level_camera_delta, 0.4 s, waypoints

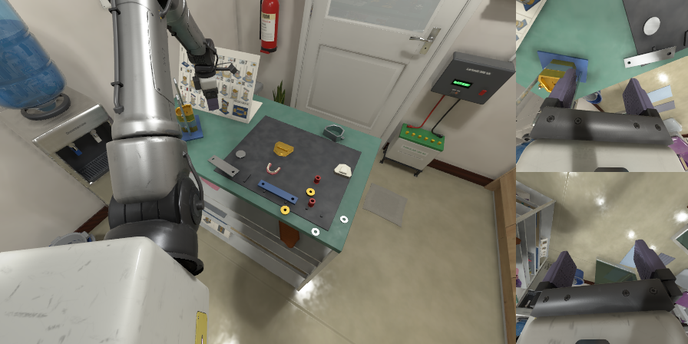R 357 376 -369, 0 100 0, 12 0 -99, 94. L -178 463 697, 0 100 0, 31 0 -95, 76. Base. Head 83 53. Camera 675, 0 80 61, 100 0 0

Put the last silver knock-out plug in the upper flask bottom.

L532523436490506482500 B500500500 E500500
